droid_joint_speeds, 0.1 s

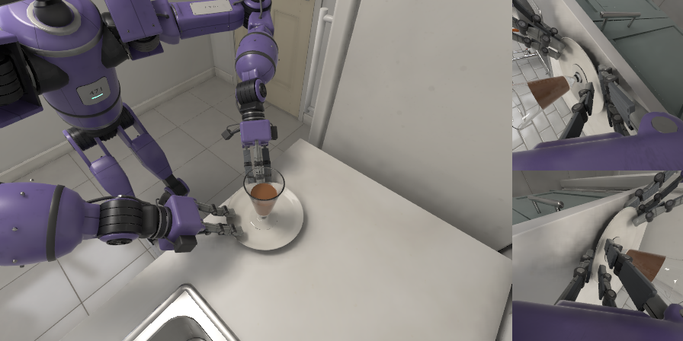R joints 115 68 -103 105 -70 14 -111, 641 9 28, 31 70 -64, 26 59 76, 16. L joints 71 89 -58 123 -124 27 -58, 606 158 27, 58 -49 -64, -49 42 -76, 16. Torso joints 414. Camera 898 -156 595, -44 46 -77, 73 68 -1

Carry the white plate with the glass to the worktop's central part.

[0.04, 0.00, -0.05, 0.03, -0.04, -0.03, 0.06, 1.00, -0.01, 0.02, 0.01, 0.03, -0.02, 0.00, 0.03, 1.00, 0.000]
